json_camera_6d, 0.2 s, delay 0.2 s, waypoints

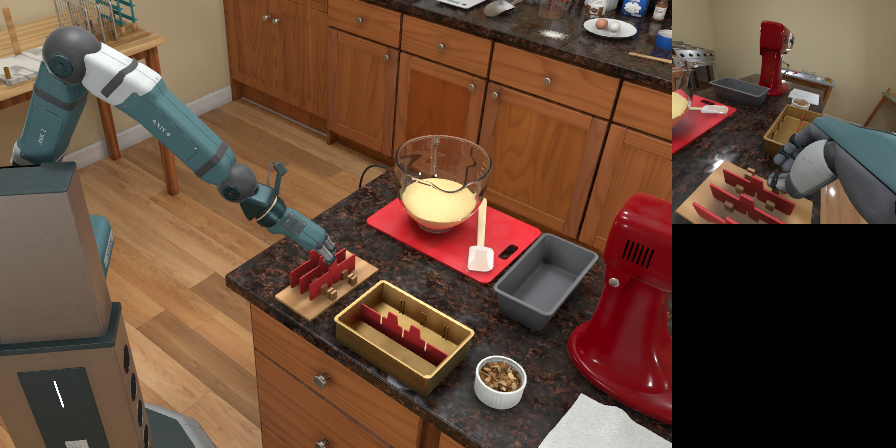R -25 56 1397, 33 47 81, 73 41 -54, 14, tips 15 32 125, 21 61 126, 4 61 125. Base. Camera 1915, 1 -80 -60
{"arm": {"position": [-0.025, 0.056, 1.397], "rotation": [0.594, -0.777, 0.210, 0.732, 0.414, -0.541], "gripper": 0.014, "thumb": [0.015, 0.032, 0.125], "index": [0.021, 0.061, 0.126], "middle": [0.004, 0.061, 0.125]}, "base": [0.000, 0.000, 0.000]}

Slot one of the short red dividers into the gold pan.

{"arm": {"position": [-0.026, 0.064, 1.403], "rotation": [0.592, -0.777, 0.213, 0.735, 0.412, -0.538], "gripper": 0.013, "thumb": [0.015, 0.033, 0.124], "index": [0.021, 0.060, 0.125], "middle": [0.004, 0.061, 0.125]}, "base": [0.000, 0.000, 0.000]}
